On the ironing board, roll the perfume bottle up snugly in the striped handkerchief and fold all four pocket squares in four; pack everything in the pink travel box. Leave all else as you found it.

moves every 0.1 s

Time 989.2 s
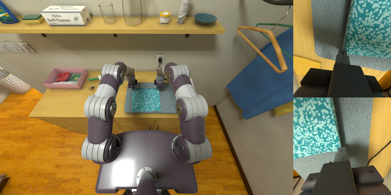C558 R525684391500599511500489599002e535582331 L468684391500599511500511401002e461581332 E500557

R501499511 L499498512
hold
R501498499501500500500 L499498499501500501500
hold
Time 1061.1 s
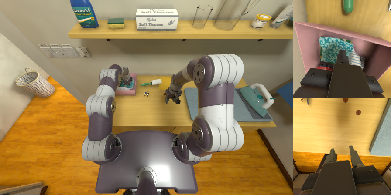C558 R541658342499600500597501525046e544546298 L455687408501597526499526403000e454591337 E500557

L476487504
L479493503
L483498502
L486501502
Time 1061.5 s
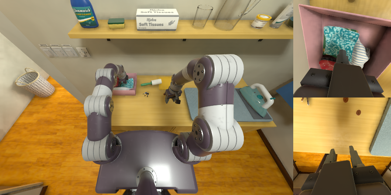C558 R541658342499600500597501525046e544546298 L447685410501597526499526403000e449591337 E500557

L489502501
L493502500
hold
hold
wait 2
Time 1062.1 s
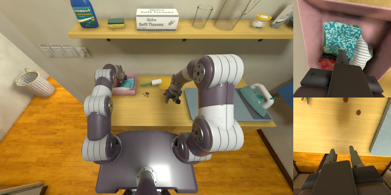C558 R541658342499600500597501525046e544546298 L444686411501597526499526403000e447592337 E500557

L501505498
L501512498500499501500
L500515499
L500513499
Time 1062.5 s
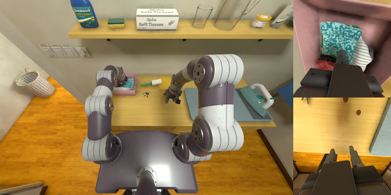C558 R541658342499600500597501525046e544546298 L445690410500597526500526403000e447595338 E500557

L500508498
hold
hold
hold
hold
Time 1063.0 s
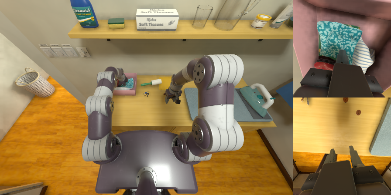C558 R541658342499600500597501525046e544546298 L445692410500597526500526403000e447597338 E500557

L500500500
hold
L500501499
hold
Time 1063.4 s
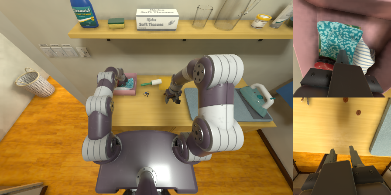C558 R541658342499600500597501525046e544546298 L445693410500597526500526403000e447597338 E500557

L500501498
hold
L500501499
L500501499
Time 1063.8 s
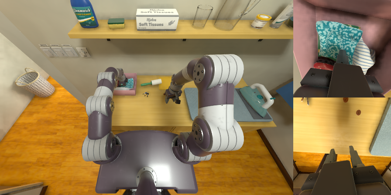C558 R541658342499600500597501525046e544546298 L445694410500597526500526403000e447598338 E500557

L500501499
L500501499
hold
L500500499
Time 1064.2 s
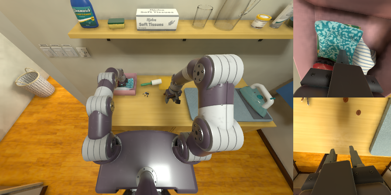C558 R541658342499600500597501525046e544546298 L445694410500597526500526403000e447599338 E500557

L501501499
hold
L500501499
hold
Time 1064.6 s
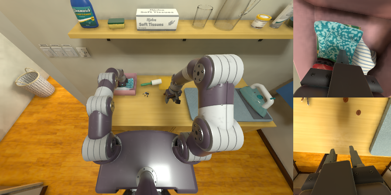C558 R541658342499600500597501525046e544546298 L445695410500597526500526403000e447599339 E500557

L500501498
L500501498
L500501499
L500501499
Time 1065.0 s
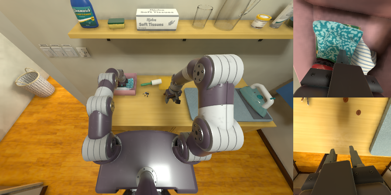C558 R541658342499600500597501525046e544546298 L445696410500597526500526403000e447600339 E500557

hold
L500499499
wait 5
L500499499
L500498499
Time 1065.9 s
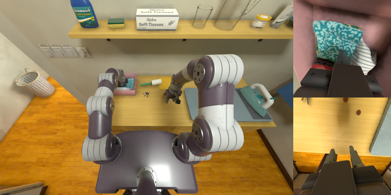C558 R541658342499600500597501525046e544546298 L445696410500597526500526403000e447600339 E500557

L499498499
L497499500
L496499500
L496499500
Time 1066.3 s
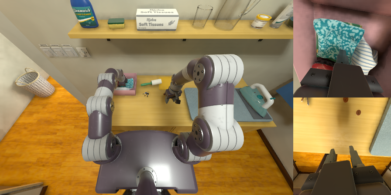C558 R541658342499600500597501525046e544546298 L443696411500597526500526403000e447600339 E500557

L496499500
L496499500
L496498500
L496499501
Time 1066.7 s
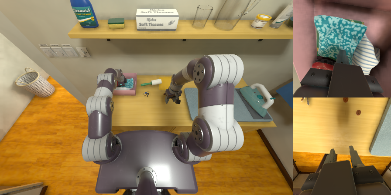C558 R541658342499600500597501525046e544546298 L442696411500597526500526403000e446601339 E500557

L496499501
L497499500
L498499499
hold
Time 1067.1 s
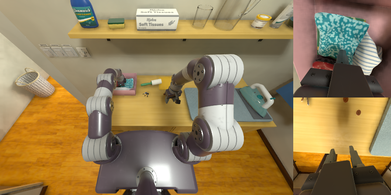C558 R541658342499600500597501525046e544546298 L440696412500597526500526403000e445601339 E500557

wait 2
L500498499
L500495499
L500491498
L500487498
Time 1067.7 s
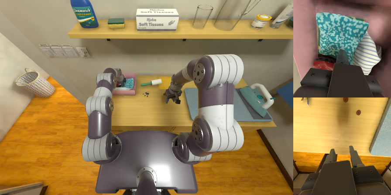C558 R541658342499600500597501525046e544546298 L440694411500597526500526403000e445600339 E500557

L501484498500501500530
L501481497
L502478496
L503474496
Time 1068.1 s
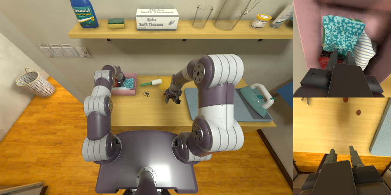C558 R541658342499600500597501525046e544546298 L441687411500597526499526403030e445593337 E500557

L504471495499500500500
L505469495
L506470494499500500540
L508472493498500500500
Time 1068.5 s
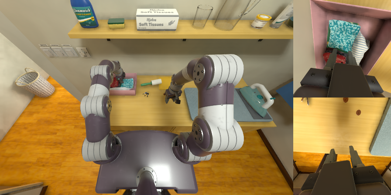C558 R541658342499600500597501525046e544546298 L443674409500597525499525403050e446583334 E500557

L509473492498500500500
L512473491498500500500
L514474489498500500500
L516474488498500500500
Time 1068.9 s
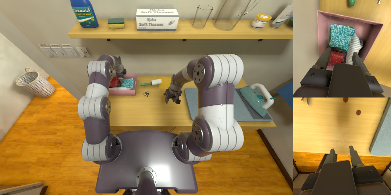C558 R541658342499600500597501525046e544546298 L447663405500597523499523403070e449574331 E500557

L516476488498500499500
L510485492
L504494497499500500500
hold
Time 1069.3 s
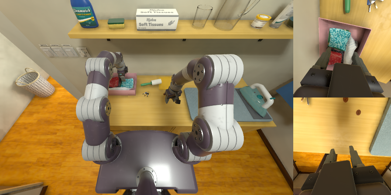C558 R541658342499600500597501525046e544546298 L451657403500598521500521402070e451570328 E500557

hold
L486506504
L472512510501500500500
L467516513
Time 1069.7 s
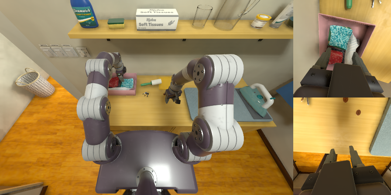C558 R541658342499600500597501525046e544546298 L446659405500598521500521402070e448573330 E500557

L468516513502500500500
L471516512
L475516511502500500500
L479516510
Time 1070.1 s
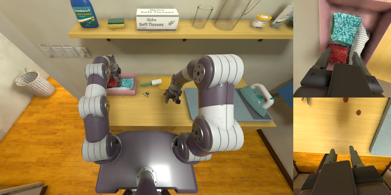C558 R541658342499600500597501525046e544546298 L434667410500597523500523403070e442583334 E500557

L482516510502500500500
L484517511
L487518511
L489519510502500500500
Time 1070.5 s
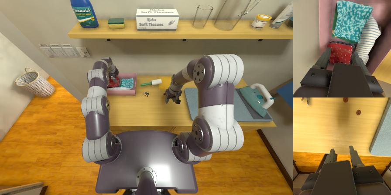C558 R541658342499600500597501525046e544546298 L427675415501597523500523403070e438594338 E500557

L490520509
L493518507
L496516506502500501500
L498514503
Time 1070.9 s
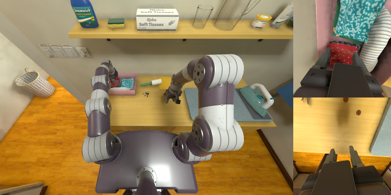C558 R541658341499600500597501525046e544546298 L424683419501597525499525403070e436606339 E500557

L500513501
L500511500
L501509500
L500504499
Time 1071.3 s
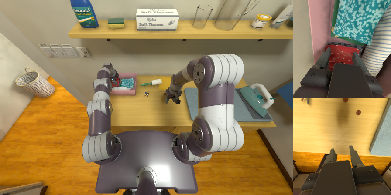C558 R541658341499600500597501525046e544546298 L423688420500597526499526403070e436612340 E500557

L501501499
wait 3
L500499498
hold
L500500498
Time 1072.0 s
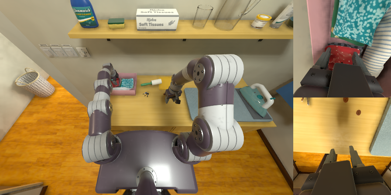C558 R541658342499600500597501525046e544546298 L423689420500597526499526403070e436613340 E500557

L501501498
L501501498
L501501498
L500501498
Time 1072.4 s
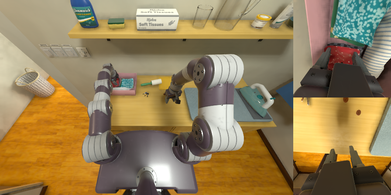C558 R541658342499600500597501525046e544546298 L423690420500597526499526403070e436614340 E500557

L500501498
L500501498
L501501499
L501501499
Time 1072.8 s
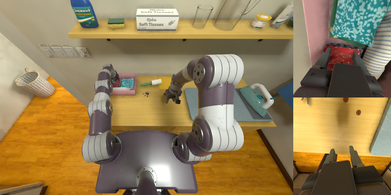C558 R541658342499600500597501525046e544546298 L423691420500597526499526403070e436615340 E500557

Le499503502
L500500498
Re500501502 L500501498e500501501
L501501498e500503501
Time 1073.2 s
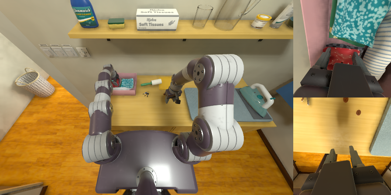C558 R541658342499600500597501525046e544546298 L423691420500597526499526403070e436615340 E500557

L501501498e501505501
L501501498e501505501
L501502498e500505500
Le500505500
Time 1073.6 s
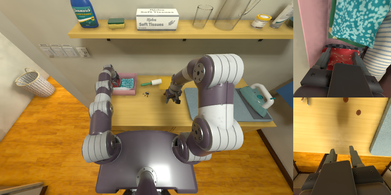C558 R541658341499600500597501525046e544546298 L423693420500597526499526403070e436617340 E500557

L500501498
L500501498
L501502499
L501502499
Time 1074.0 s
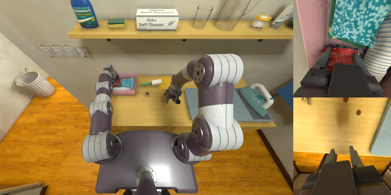C558 R541658342499600500597501525046e544546298 L423693420500597526499526403070e436619340 E500557

L501502498
L501498498
hold
hold
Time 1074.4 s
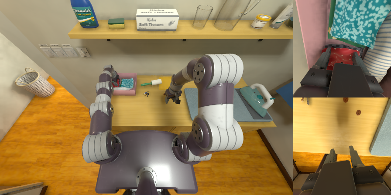C558 R541658342499600500597501525046e544546298 L423694420500597526499526403070e436619340 E500557

hold
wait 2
L500492498
L500486497e499479502
Re500500501 L500482496e500473502
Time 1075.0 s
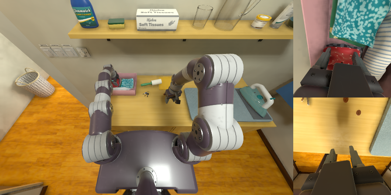C558 R541659341499600500597501525046e544546298 L423691420500597526499526403070e436614340 E500557

L501479495500499500510
L501475494
L501473492499500500500
L501470489
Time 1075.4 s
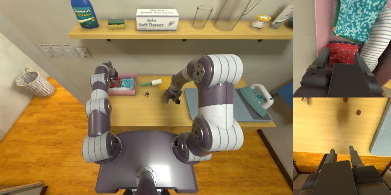C558 R541659342499600500597501525046e544547298 L423682418500597526500526403080e436601340 E500557

L502468486499500500500
L502467485498500500500
L502469484498500500514
L502473484
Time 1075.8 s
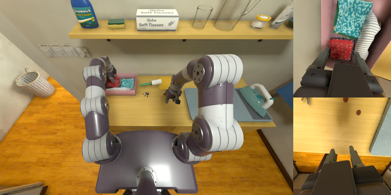C558 R541659342499600500597501525046e544547298 L424669413500597525500525403080e436585336 E500557

L503476483
L504478481
L505479480
L505480479
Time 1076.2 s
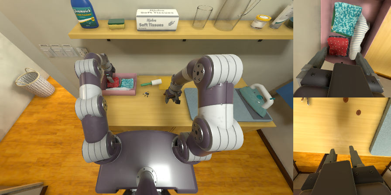C558 R541659342499600500597501525046e544547298 L425659405500597525500525403094e437572330 E500557

L505483479
L503490486
L501496494
hold
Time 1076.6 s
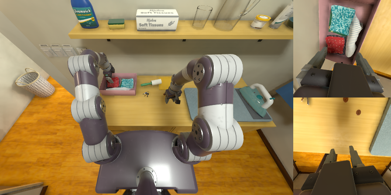C558 R541659342499600500597501525046e544547299 L427655400500597525500525403094e438565326 E500557

hold
R501498497500500500540 L505497486498500500500
R502496495500500500540 L511495472497500500500
R502494494500500500528 L513494466497500500500
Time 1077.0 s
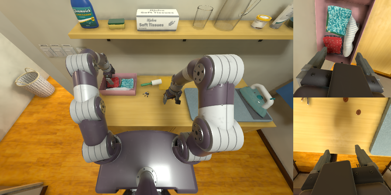C558 R542658341499600500597501525086e545546297 L429654394500598522500522402094e440562323 E500557

R502494494 L513494466497500500500
R502495495 L513495467496500500500
R502495496 L512495468495500500500
R502495496 L512495468495500500500
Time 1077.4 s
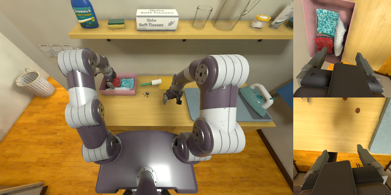C558 R542656339499600500597501525094e545545295 L433652381500598517500517402094e442554316 E500557

R502495495 L512495467496501500500
R501495494 L513495466496501500500
R501495494500501499500 L513494467496500500500
R502495495 L512495467496500499500
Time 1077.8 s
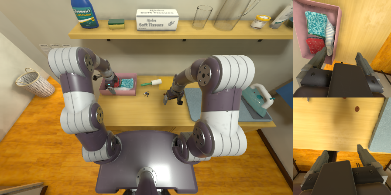C558 R543654338500600500597500524094e545543293 L438650367499599512500512401094e445547308 E500557

R502495496 L512495467496500499500
R502495496 L512495467496500500500
R502495495 L512495467495500500500
R502495495 L513495467495500500500
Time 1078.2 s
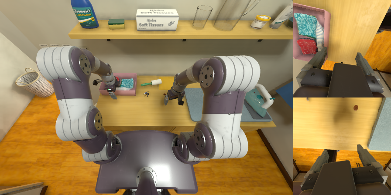C558 R544652336500600500597500524094e545542291 L443649354500600507500507400094e448542300 E500557

R501495495 L512495469496500500500
L507496480
R500498498
hold
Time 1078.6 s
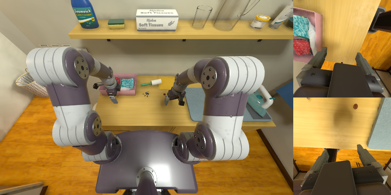C558 R544651335500600500597500524094e545542290 L446647346500600504500504400094e449540295 E500557

hold
hold
L501499498
hold
